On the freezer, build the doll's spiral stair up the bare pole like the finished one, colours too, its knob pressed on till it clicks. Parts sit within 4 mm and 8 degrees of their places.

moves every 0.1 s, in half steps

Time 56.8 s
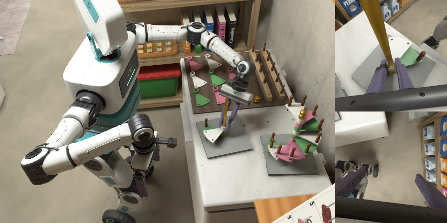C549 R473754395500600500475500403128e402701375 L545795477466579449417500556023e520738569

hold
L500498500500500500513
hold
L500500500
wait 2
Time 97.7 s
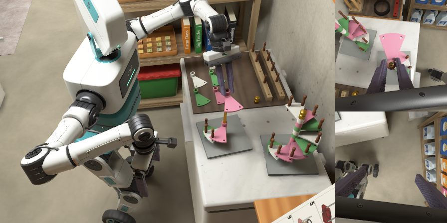C549 R473754395500600500475500403128e402701376 L545742476515590459406500465023e514703573

L502506501
L505516503
L504526501
L502532499
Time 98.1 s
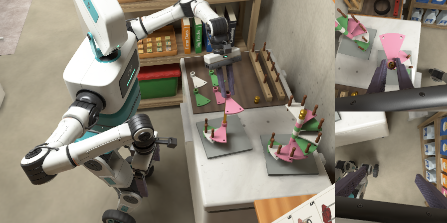C549 R473754395500600500475500403128e402701376 L546746477515590459407500465023e515705574

L500538500
L500548500
L501568502
L501590502
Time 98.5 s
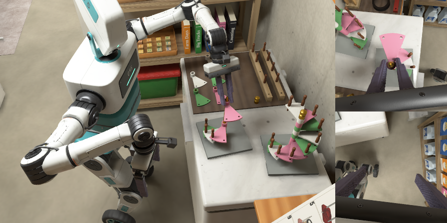C549 R473754395500600500475500403128e402701376 L546759477516590459406500465023e516710576

L500602500e508540512
L500602500e507538509
L501584502
L501564502500502500500
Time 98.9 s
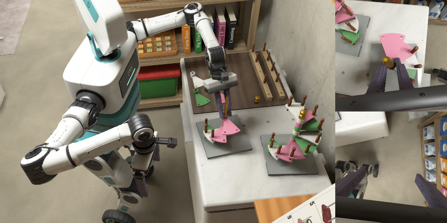C549 R473754395500600500475500403128e402701376 L546779477515590459406500465023e518719578

L501542502
L501526502
hold
hold
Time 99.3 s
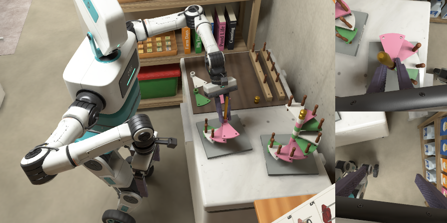C549 R473754395500600500475500403128e402701375 L546784477515590459406500465023e518722578

hold
L501500502502498499513
hold
L501500502500500500500
hold
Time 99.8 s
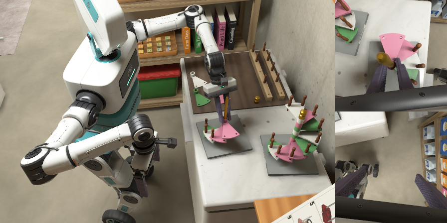C549 R473754395500600500475500403128e402701376 L546784477515590459406500465024e518722578

hold
L499498498
L498490501
L498476507
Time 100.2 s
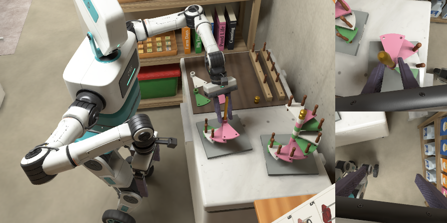C549 R473754395500600500475500403128e402701376 L546783477515590459406500465036e518722578

L496458514
L493444519
L495448524
L500470529500498500500
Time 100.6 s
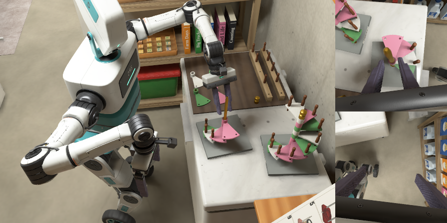C549 R473754395500600500475500403128e402701376 L545773481516590459406500465036e517717582

L513492546498494501500
L525506572498490499500
L533512593495486497500
L535514600495484497500e462516586
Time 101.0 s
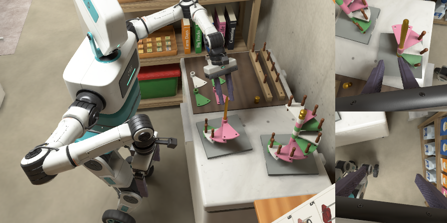C549 R473754395500600500475500403128e402701375 L550773496520589458409500458036e512720595

L538512602495482497500e457512581
L538512602495480497500e453514576
L538512602493478496500e448518573
L538512603493478496500
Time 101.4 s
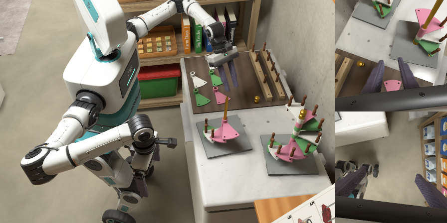C549 R473754395500600500475500403128e402701375 L558775518528586457417500445036e502723612

L538510603494476495500
L538508603494474493500
L538506603494472493500
L539506605491470492500
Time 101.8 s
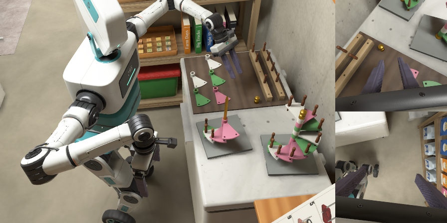C549 R473754395500600500475500403128e402701376 L566777541540582459429500430036e490727625

L539506607493470491500
L539506605493470491500
L541506605495470491500
L541504607495470489500
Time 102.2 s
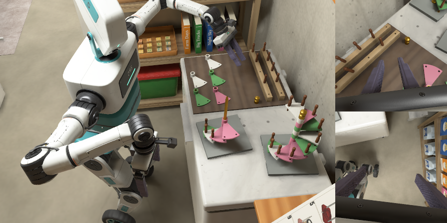C549 R473754395500600500475500403128e402701376 L575779564554577466446500416036e478730632

L539506607495470489500
L539508607495470491500
L541510605498474492500
L543514604498478492500
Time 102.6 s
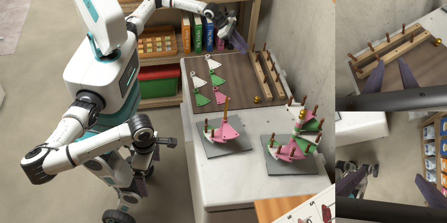C549 R473754395500600500475500403128e402701376 L584780587565572476465500406036e472731635

L541518600498482492500
L538522597500486494500
L534520582501490496500
L524516555
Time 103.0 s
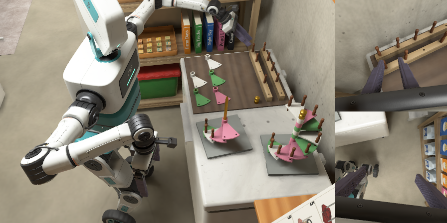C549 R473753395500600500475500403128e402701376 L592784608571569482476500403036e471732635

L513508532
L504504513500498500500
hold
hold
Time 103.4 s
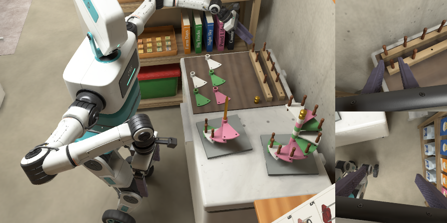C549 R473754395500600500475500403128e402701376 L594786612571568483477500403036e472732635

hold
L510510497500500500496
L519524494500500500490
L523538493
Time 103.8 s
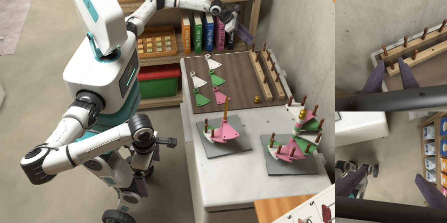C549 R473753395500600500475500403128e402701376 L596788612571568483477500403036e475732634

L519546494500500500488
L513544496
L506536500
L502520499
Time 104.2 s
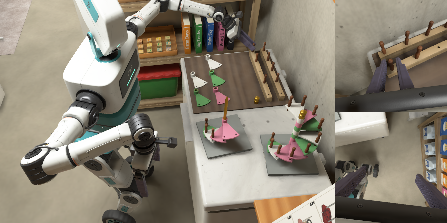C549 R473754395500600500475500403128e402701376 L599797611571568483477500403024e479734632

hold
hold
L500498500502500499483
hold
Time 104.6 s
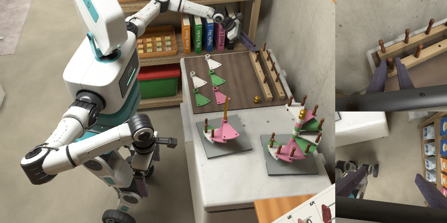C549 R473754395500600500475500403128e402701376 L599798611571568483477500403024e479735632

hold
hold
hold
hold
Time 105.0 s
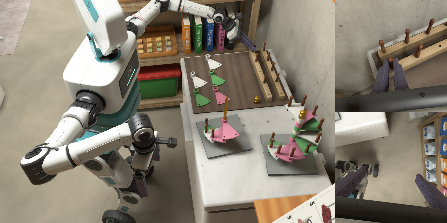C549 R473754395500600500475500403128e402701376 L599798611571568483477501403011e479734632

L500498500
L500484500
L500466500
L498448501
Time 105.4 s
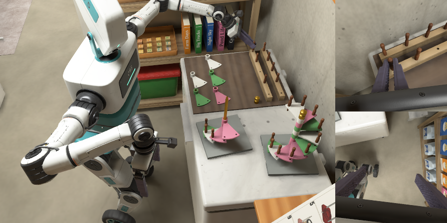C549 R473754395500600500475500403128e402701376 L599793611571568483477501403011e478734632

L499436496
L497424482
L491422463498502501500
L484434436498504501500
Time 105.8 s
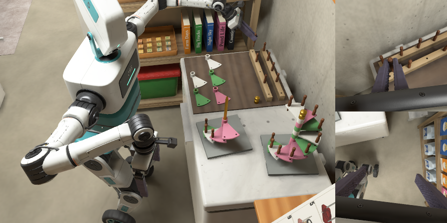C549 R473754395500600500475500403128e402701376 L598777605571568482476500403011e476732633

L477450413500504500500
L476464401500506500500
L476472396500506500500
L476476396500506500500
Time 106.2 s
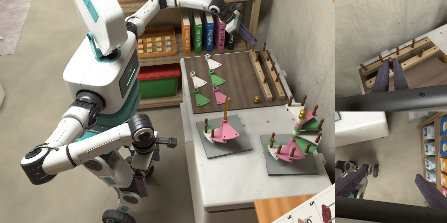C549 R473754395500600500475500403128e402701376 L592769584571568480472501404011e478731632

Re500500500 L476480395500508500500e525490486
L476480395498508501500
L476480395498508501500
L474480395500508500500
